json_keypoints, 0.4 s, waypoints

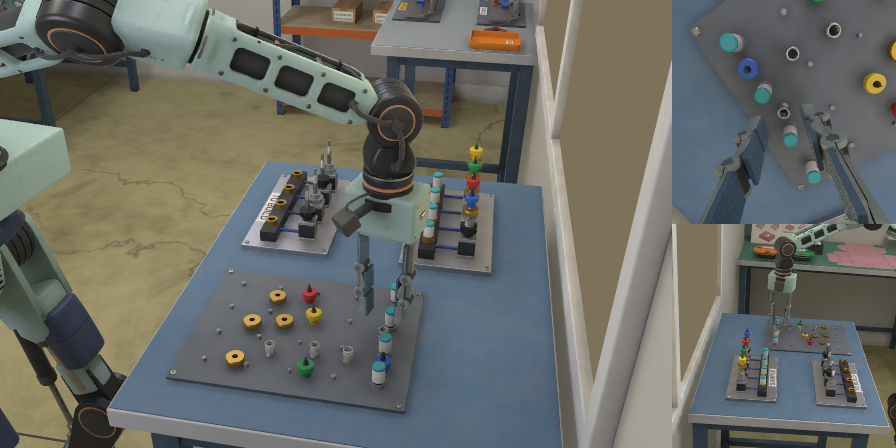R 668 51 59, 1 0 -100, -99 13 -1, 37. Base. Camera 863 -750 673, -27 82 -51, 95 31 0
{"arm": {"points": [667.6, 51.2, 178.7, 696.8, 47.6, 58.9, 640.0, 55.3, 58.6]}, "base": [0.0, 0.0, 0.000]}

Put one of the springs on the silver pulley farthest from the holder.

{"arm": {"points": [669.0, 52.4, 143.5, 692.4, 49.5, 23.6, 647.3, 55.7, 23.3]}, "base": [-0.2, 0.0, 0.000]}
